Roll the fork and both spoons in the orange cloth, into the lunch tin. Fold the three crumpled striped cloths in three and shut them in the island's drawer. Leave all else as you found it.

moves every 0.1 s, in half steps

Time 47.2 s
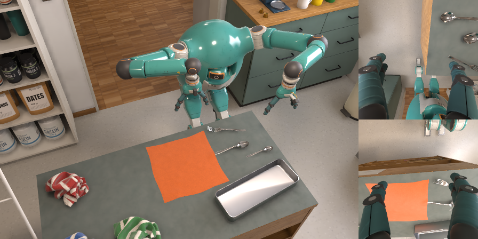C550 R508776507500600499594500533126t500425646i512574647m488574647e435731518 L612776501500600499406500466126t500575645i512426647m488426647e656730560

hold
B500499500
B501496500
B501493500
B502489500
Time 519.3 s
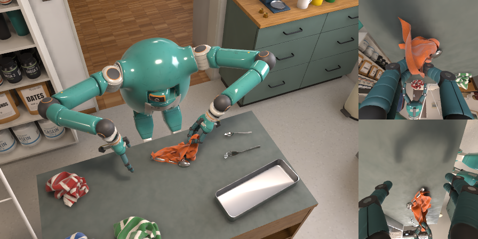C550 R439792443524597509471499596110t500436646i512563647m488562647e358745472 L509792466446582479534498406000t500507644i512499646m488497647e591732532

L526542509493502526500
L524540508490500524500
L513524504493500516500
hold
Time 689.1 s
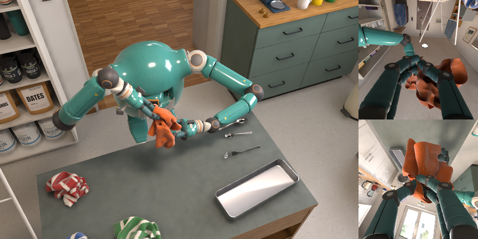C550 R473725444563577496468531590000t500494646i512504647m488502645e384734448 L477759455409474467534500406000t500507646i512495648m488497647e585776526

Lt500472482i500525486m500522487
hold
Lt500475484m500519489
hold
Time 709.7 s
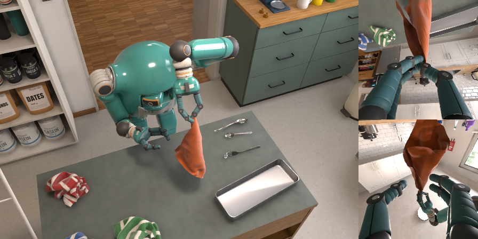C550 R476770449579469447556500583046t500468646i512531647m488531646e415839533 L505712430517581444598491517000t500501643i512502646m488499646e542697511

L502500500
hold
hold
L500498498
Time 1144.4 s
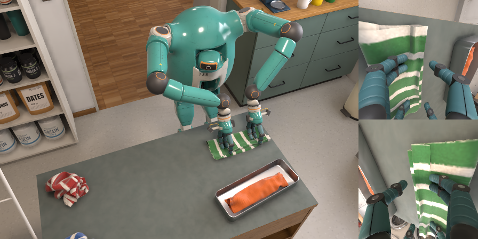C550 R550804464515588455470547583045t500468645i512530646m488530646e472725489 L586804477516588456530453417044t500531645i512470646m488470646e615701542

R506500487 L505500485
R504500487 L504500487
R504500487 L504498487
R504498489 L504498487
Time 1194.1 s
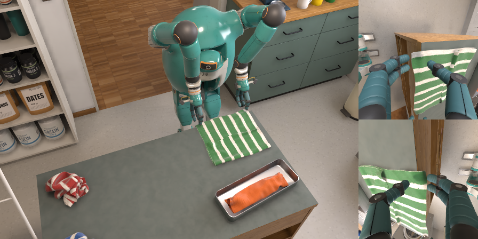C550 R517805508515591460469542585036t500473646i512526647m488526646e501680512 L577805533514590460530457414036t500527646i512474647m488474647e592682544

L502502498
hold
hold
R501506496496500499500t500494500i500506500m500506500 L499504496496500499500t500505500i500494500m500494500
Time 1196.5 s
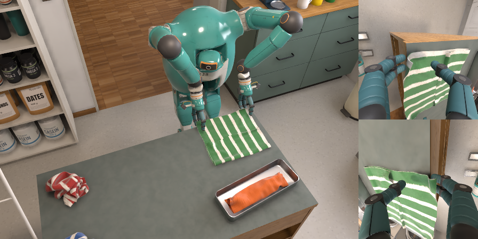C550 R520805500515589458470545584051t500465645i512534647m488534646e484688500 L580805524515589458530455416052t500535646i512466647m488466647e613690546

Re494496501 Le505498503
hold
hold
hold
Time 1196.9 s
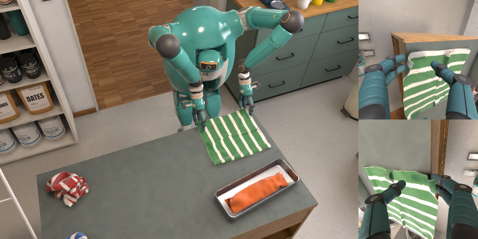C550 R520805500515590458470544584051t500465645i512534647m488534646e483688501 L580805524515590459530456415052t500535646i512466647m488466647e614690547

hold
R498500502502500500500t500504500i500496500m500496500 L498500502502500502500t500495500i500504500m500504500
R499502504t500505500i500495500m500495500e489506494 L499500504505500503500i500505500m500505500e513504506
R499502504502500502500t500505500i500495500e484510491 L498500502507500503500t500495500i500505500m500505500e520506506
R497504505504500501500t500505500i500495500m500495500e484510491 L499502504507500503500t500494500i500505500m500505500e519508504
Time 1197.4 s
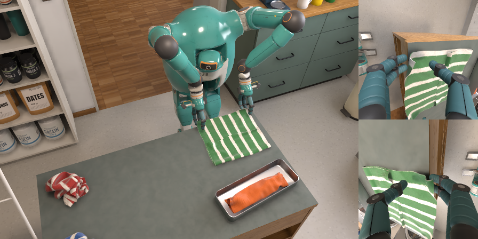C550 R520805501514590460470543585043t500469646i512530647m488530647e481689500 L580805525514591462531459414044t500531646i512470647m488470647e616691548

R498502502t500505500i500495500m500495500e484508493 L498500502505502503500t500494500i500505500m500505500e517506505
R499502504502500502500t500505500i500495500m500495500e484510493 L498502502506502501500t500494500i500505500m500505500e515506505
R499500504502500502500t500505500i500495500m500495500e485510495 L498500502506500501500t500494500i500505500m500505500e516506507
R499502504t500505500i500495500m500495500e485510495 L498502502507500503500t500494500i500505500m500505500e514506508
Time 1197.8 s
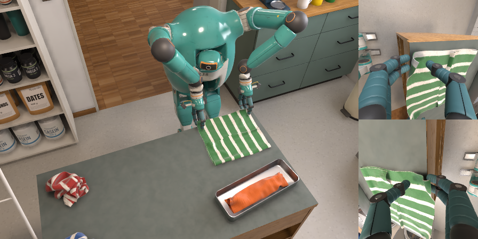C550 R520805502514591461469541586032t500475646i512524647m488525647e478691498 L580805525512593465531463412031t500524646i512476647m488476647e619692549

R497504505504500501500t500505500i500495500m500495500e486512492 L499504504507500503500t500494500i500505500m500505500e509504504
R499502504t500505500i500495500m500495500e484510493 L499500504505500503500t500494500i500505500m500505500e503496504
R499502504502500502500t500505500i500495500m500495500e486512492 L499502504507500503500t500494500i500505500m500505500e500496502
R499500504502500502500t500505500i500495500m500495500e487510494 L500500502506500501500t500494500i500505500m500505500
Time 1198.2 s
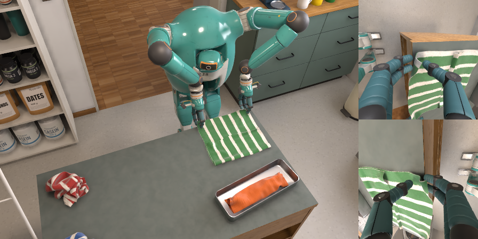C550 R519806503513592463469539587021t500481646i512519647m488519647e475693497 L579805526510595470532468411018t500517646i512481647m488481647e620692550

R499502504t500505500i500495500m500495500e487510494 L500500502506500501500t500494500i500505500m500505500
R499502504502500500500t500505500i500495500m500495500e485512495 L498502502507500503500t500494500i500505500m500505500
R497502505504500499500t500505500i500495500m500495500e485512497 L498502502507500503500t500494500i500505500m500505500
R497504505504500501500t500505500i500495500m500495500e487512494 L499502504507500503500t500494500i500505500m500505500
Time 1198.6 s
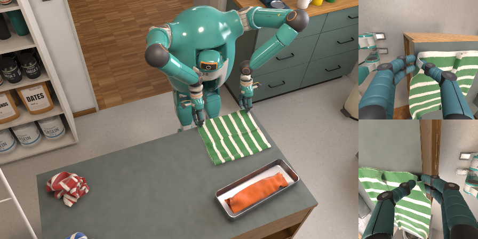C550 R519806504513593465469537588009t500487646i512513647m488513647e472696496 L579806527509596474532473409005t500509646i512487647m488487647e620691550

R499502504t500505500i500495500m500495500 L499500504505500503500t500494500i500505500m500505500
R499500504502500502500t500505500i500495500m500495500 L500500502504500501500t500494500i500506500m500505500
R499502504t500505500i500495500m500495500 L499502504506500501500i500506500m500505500
R498502502502500500500t500505500i500495500m500495500 L498502502507500503500i500506500m500506500
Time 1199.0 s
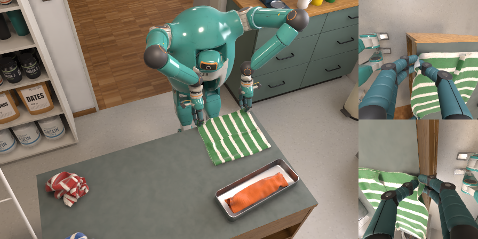C550 R519807505512594467468535588000t500493646i512508647m488508647e471697495 L579806528507597479532477408000t500504647i512492647m488491647e620690550

R498502502t500505500i500494500m500495500 L498500500i500507499m500507499
Rt500506499i500493499m500494499 Li500508499m500508499
Rt500504499i500496499m500497499 Lt500491496i500507497m500507497
Rt500514493i500489494m500489495 Lt500481490i500514493m500514493
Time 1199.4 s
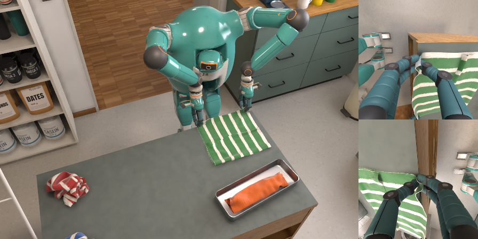C550 R518807505512594468469534588000t500493647i512506648m488506648e471697495 L579806528507598480533479408000t500505647i512495648m488494648e620690551

Rt500523487i500481490m500482491 Lt500472483i500521488m500521488
Rt500529481i500476486m500477487 Lt500471481i500523487m500523487
Rt500528482i500477487
Ri500478488 Li500521488m500522488
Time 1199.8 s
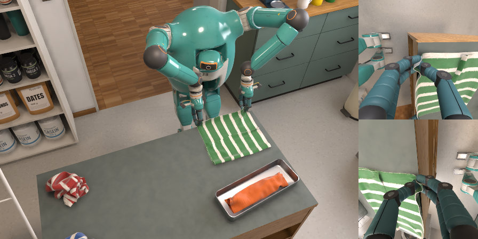C550 R518807505512594468469534588000t500496646i512504647m488504647e471697495 L579806528507598480533479408000t500502646i512498646m488495647e620690551

Rm500479489 Lt500474483
L500500500
hold
hold
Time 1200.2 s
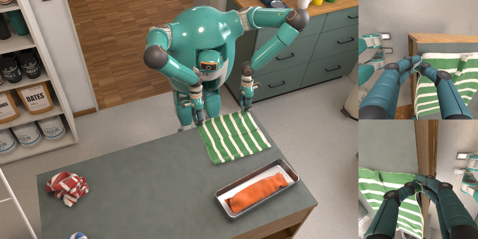C550 R518807505512594468469534588000t500496646i512504647m488504647e471697495 L579806528507598480533479408000t500502646i512498646m488495647e620690551

hold
hold
hold
Li500520489
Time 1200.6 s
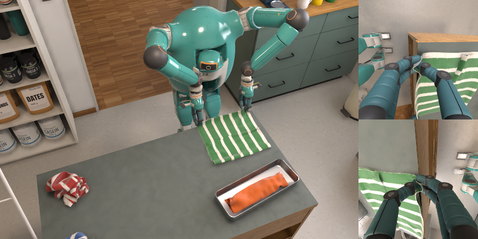C550 R518807505512594468469534588000t500496646i512504647m488504647e471697495 L579806528507598480533479408000t500502645i512498646m488495647e620690551

hold
hold
hold
hold
R501486496502500502500 L502488498e510496510
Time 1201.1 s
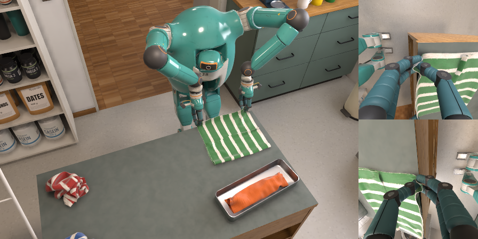C550 R518807505512594468468534589000t500496646i512504647m488504647e471697495 L579806528507598480533479408000t500502645i512499646m488495647e620690551

R504472491 L505474493e520494519
R506468489504502501500 L506470489502500500500e518484521
R506472489 L506474489
R507470484504500501500 L505470485
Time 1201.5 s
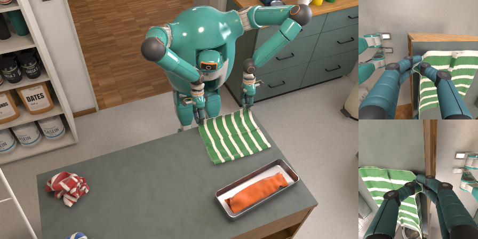C550 R520800503511595470469532590000t500496646i512504647m488504647e469690498 L580799526507598481533480408000t500502645i512499646m488495647e623688555

R505474483507500503500 L505474485
R504474481509500504500e482480512 L506476480502500502500
R506474480511500504500e475490507 L506474478504500501500
R508476476513500504500e479494506 L506476478506500501500
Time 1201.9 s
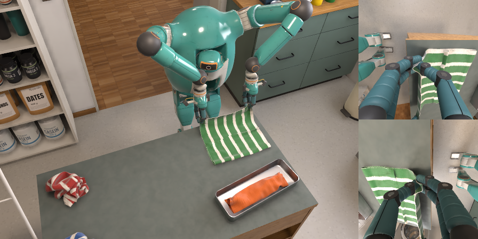C550 R521794499508597477468524592000t500496646i512504647m488504647e465685501 L581794522506598483533482407000t500502645i512499646m488495647e624684558

R509476474513500506500 L508478476506500501500
R509478474513500506500 L509480474507500503500
R510482476513500504500 L510482476
R509484474511500502500 L509484474504500501500
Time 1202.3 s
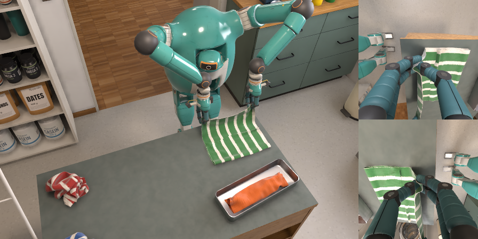C550 R523790493504599487468514594000t500496646i512504647m488504647e462685501 L583789516505599487533487407000t500502645i512499646m488495647e625684560

R509486472509500502500 L509486472507500503500
R511486471509500502500 L511488471507500503500
R511488471507500503500 L512488469506500501500
R510490469507500503500 L510490468507500503500
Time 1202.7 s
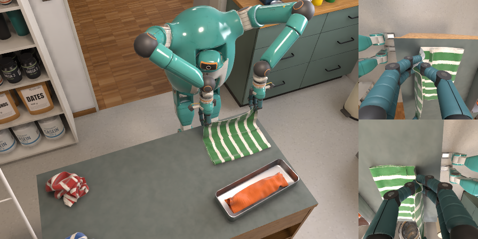C550 R525787487502600493467508594000t500496646i512504647m488504647e462687500 L585786510503600493533492406000t500502645i512499646m488495647e627686559

R510492469506500501500 L510494469507500503500
R510496468507500503500 L510496469507500503500
R510500468507500503500 L510500469509500502500
R512504469509500502500 L510502468509500502500
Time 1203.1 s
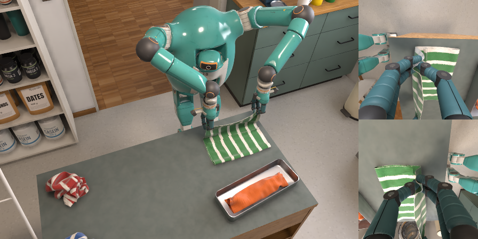C550 R527786480501600498467502594000t500496646i512504647m488504647e464690498 L588786503501600499533499406000t500502645i512499646m488495647e627690556

R512506469509500502500 L510504468509500502500
R510506468509500502500 L510506468509500502500
R510506469509500504500 L510508469509500502500
R510508469509500504500 L510508469509500502500
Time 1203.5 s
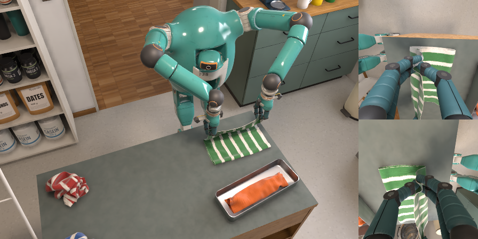C550 R530787473498600505467494594000t500496646i512504647m488504647e468696496 L590787497498600506533506406000t500502645i512499646m488495647e626695552

R511510471509500502500 L511510471509500504500
R509514472509500502500 L511514471509500504500
R509516472509500502500 L511516471509500502500
R509518474509500502500 L509520474509500502500
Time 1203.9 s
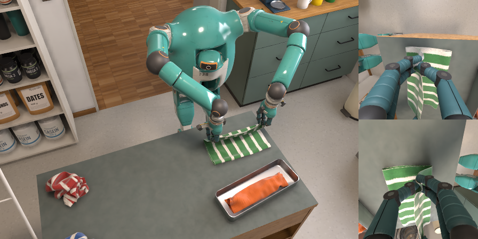C550 R532790467496599512468487594000t500496646i512504647m488504647e473702493 L592790491496599513533513407000t500502645i512499646m488495647e623702547

R509520474509500504500 L507522474509500502500
R508522476509500504500 L508522476509500502500
R508524478509500502500 L508522476509500502500
R506526480509500502500 L506524480509500502500
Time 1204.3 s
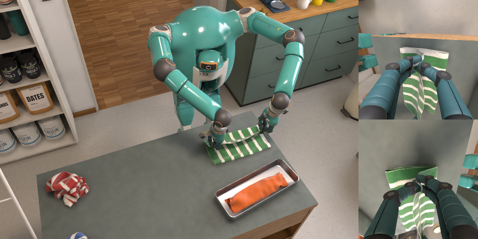C550 R533795462493598519468479592000t500496646i512504647m488503646e480710491 L594795486493598520533521408000t500502645i512499646m488495647e619710542

R504528481509500502500 L507528482509502502500
R505528483509500502500 L507528482509502502500
R505528485509500502500 L505530485509500502500
R506530487507500503500 L504530487507500503500
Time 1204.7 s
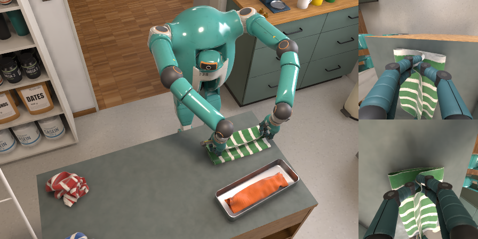C550 R534801459491596526468473591000t500496646i512503647m488503646e486720491 L595802482491596526532528409000t500502645i512499646m488495647e614720537

R504528491505500503500 L504528489507500503500
R503516495502500502500 L503518493
hold
R500500500
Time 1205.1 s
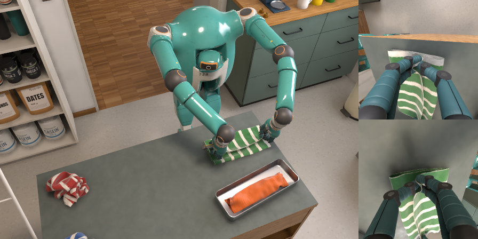C550 R535804458490596528469471590000t500496646i512503647m488503646e490725492 L596805481490595528532530410000t500502645i512499646m488495647e610726535

hold
hold
hold
hold
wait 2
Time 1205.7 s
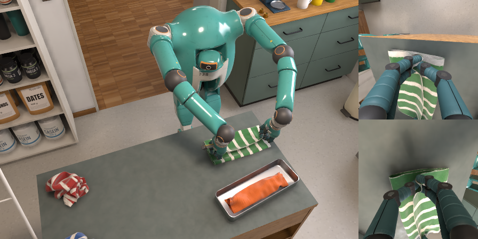C550 R535804458490596528469471590000t500496646i512503647m488503646e490725492 L596805481490595528532530410000t500502645i512499646m488495647e610726535

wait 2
R500500498 L500500498
R501500496t500522486i500483491m500483491 L501500496498500498500t500479486i500514492m500518491
R503502493498500498500t500508494i500495496m500496496 L502500491496500499500t500494494i500502497m500505496
R504502491t500492499i500508500m500509500 L504498489496500499500t500510499i500489500m500493499
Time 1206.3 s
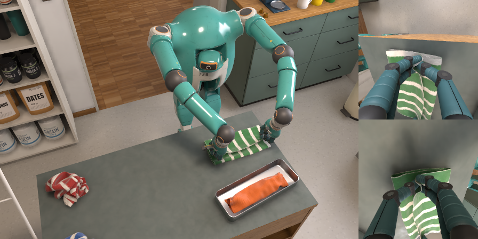C550 R535805457491596527468472591000t500495645i512504646m488504646e491725492 L596805480491596526532528409000t500502644i512499645m488495646e610726535

R502500489496500499500t500488500i500512500m500513500 L502500491496500499500t500515500i500485501m500489500
R502500491t500487501i500513501m500513501 L502500491496500499500t500517502i500482503m500487501
R502500491496500499500t500492501m500508501 L504500491496500499500t500517503i500481504
R504502491496500499500t500497500i500503500m500503500 L502500491495500497500t500506501i500493501m500497500
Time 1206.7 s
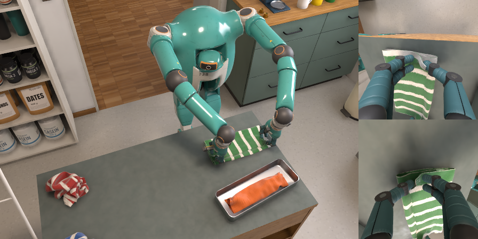C550 R536805454492597523468475591017t500482646i512517647m488517647e491726492 L597805478492597523532524409022t500520646i512481647m488482647e610725535

R504500489496500499500 L502500491495500497500t500499500i500500501
R504500491494498499500t500501500m500499500 L502498491494500499500i500503500m500501500
R502500491493500497500 L504500491494500499500m500501500
R502498491493500497500 L504500491493500497500
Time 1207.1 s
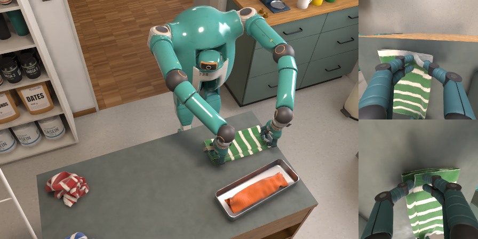C550 R537805452493598519467480592016t500483646i512516646m488516647e491725492 L598805476494598519533520408017t500517645i512483647m488483646e610724535

R502498491493500497500 L502500491493500497500
R502498491493500497500 L502498491493500497500
R502500491493500497500 L502500491493500497500
R504500491494500499500 L502500491494500499500
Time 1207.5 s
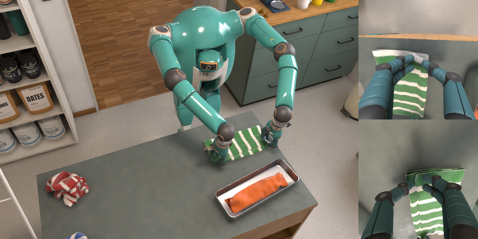C550 R537804451495599515467484593016t500483646i512516646m488516647e490724492 L598805474495599514533515407017t500517645i512484647m488484646e611723536

R504500491494500499500 L504498491494500499500
R504498491493500497500 L504498491493500497500
R502498491493500497500 L502498491493500497500
R502498491493500497500 L502498491493500497500
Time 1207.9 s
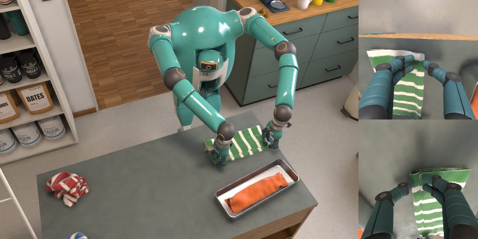C550 R538804449496599510467489594016t500483646i512516646m488516647e489723492 L599804472497599510533510406017t500517645i512484647m488484646e612722536

R502498491 L504498491494500499500
R502498491496500499500 L502498491494500499500
R504498491493500497500 L502498491495500497500e498488498
R502498489493500497500e498486500 L502498491495500497500e496488499
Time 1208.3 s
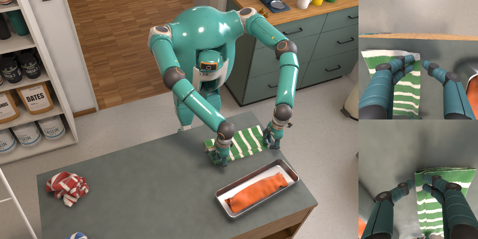C550 R539804447498600506467494594016t500483646i512516646m488516647e489722491 L600804470499600505533505406017t500517645i512484647m488484646e612720536

R500498492494500499500e502490502 L500498492496500499500
R503496495496500499500e500494502 L503496493496500499500
hold
hold
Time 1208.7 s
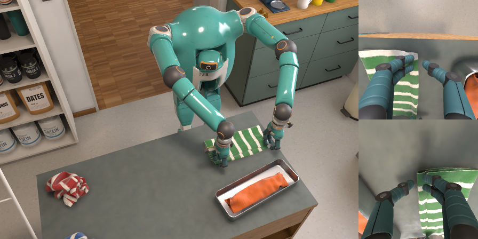C550 R539804446499600504467496594016t500483646i512516646m488516647e489720492 L600804469499600503533503406017t500517645i512484647m488484646e612720536

hold
hold
hold
R493464507491500498500t500491500i500508500m500508500 L501466514494500499500t500505500i500495500m500495500
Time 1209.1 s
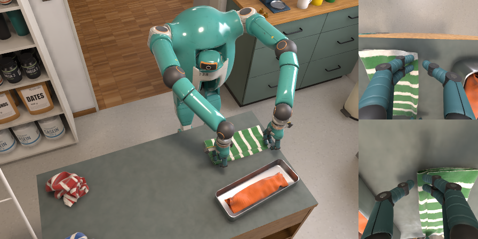C550 R539803446499600503467497594016t500483646i512516646m488516647e489720492 L600803469499600503533503406017t500517645i512484647m488484646e612719536

R485432517485500497500t500488500i500512500m500512500 L499432529485500497500
R476418521483500497500 L501418538482500499500i500496500m500496500
R468436523486500501500i500506500 L501436549484500503500
R454444513486502503500 L504444550485500505500
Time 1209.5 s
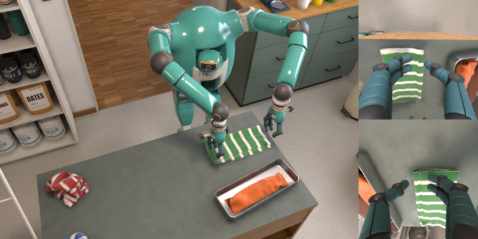C550 R532786450500599489467510594039t500471646i512528646m488527647e474699494 L600785479499599488533488406026t500522645i512479647m488479646e625698550

R441444509489502504500 L504444554485502507500
R428448508489500506500 L506446562485502507500
R422452507487500507500 L507448566483502507500
R418458506487502507500 L509452566483502507500
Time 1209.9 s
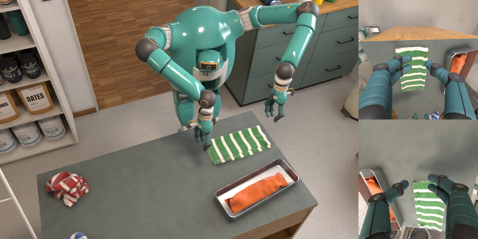C550 R517776451496598480467517593039t500471646i512528646m488528647e463691498 L601775491495597476532479408026t500522645i512479647m488479646e634689563

R417464504489502506500 L509454566485502507500
R421472501489502506500 L509456566485504509500
R423478501487502509500e435492523 L508458564488504511500
R421480501487504509500e431500524 L510460563488504512500
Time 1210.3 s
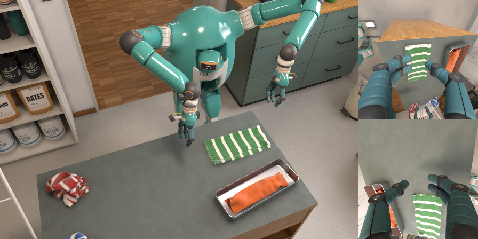C550 R499770451491595472468524591039t500471646i512528646m488528647e448686504 L603765505488593466532471410026t500522645i512479647m488479646e644685584

R418482498487504509500e429508524 L512460563488506512500
R416486496487502509500 L515462564488506512500
R422492495489502508500 L514468560490504512500
R453494497493502505500e460512516 L507480537
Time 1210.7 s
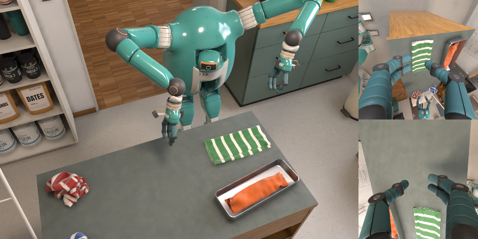C550 R482767450486592464468531590039t500471646i512528646m488528647e433687510 L606758518479588458532466412026t500522645i512479647m488479646e652690606

R484498499e484510503 L502494510498502502500e501498516
Re500500500
hold
hold
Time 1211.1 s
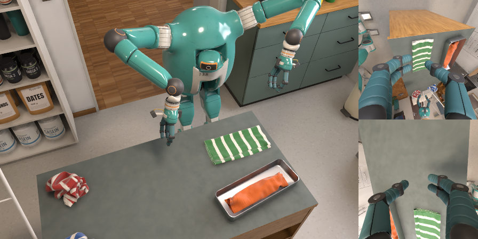C550 R481767450485592463468531590039t500471646i512528646m488528647e431688510 L606757518478588458531465412026t500522645i512479647m488479646e652690608

hold
hold
L500500500 B500499500
B500497500
B500493500
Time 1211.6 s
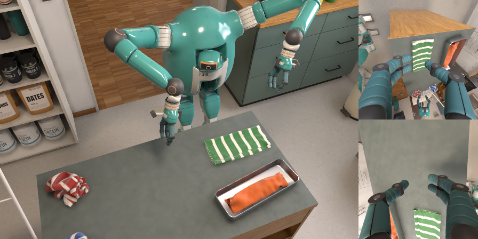C550 R481767450485592463468531590039t500471646i512528646m488528647e431688510 L606757518478588458531466411026t500522645i512479647m488479646e651690608

B501489500
B501485500
B501482500
B501479500
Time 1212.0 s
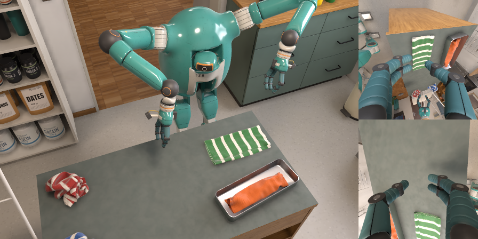C550 R475767447485592463468531590039t500471646i512528646m488528647e425688508 L600757515478588458531466411026t500522645i512479647m488479646e645690605

B501476501
B501473501
B501470500
B501469500
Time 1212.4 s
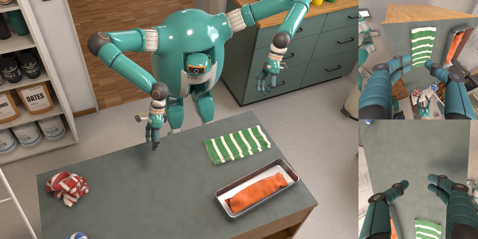C550 R465767443485592463468531590039t500471646i512528646m488528647e415688503 L589757511478588458531466412026t500522645i512479647m488479646e635690601

B501467500
B502465500
B502463501
B502462501
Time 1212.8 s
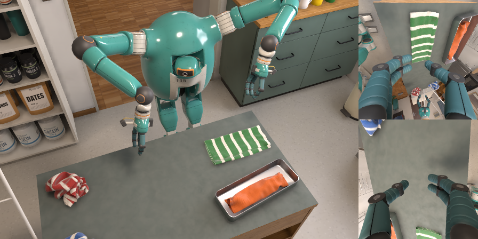C550 R451767437485592463468531590039t500471646i512528646m488528647e401688497 L575757505478588458532466412026t500522645i512479647m488479646e621690595

B501462500
B501462500
B501462501
B502462501
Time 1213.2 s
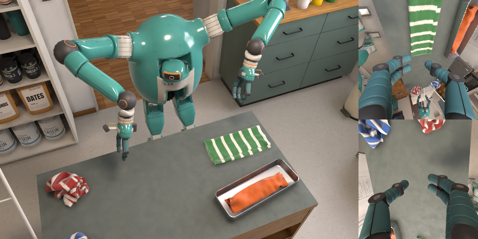C550 R435767431485592463468531590039t500471646i512528646m488528647e385688490 L560757499478588458532466412026t500522645i512479647m488479646e605690589

B502463500
B502465500
B501466500
B501468500
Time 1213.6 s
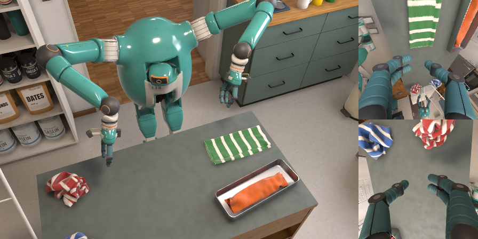C550 R421767424485592463468531590039t500471646i512528646m488528647e371688484 L545757493478588458532466412026t500522645i512479647m488479646e590690583

B501470500
B501473501
B501476501
B501478500
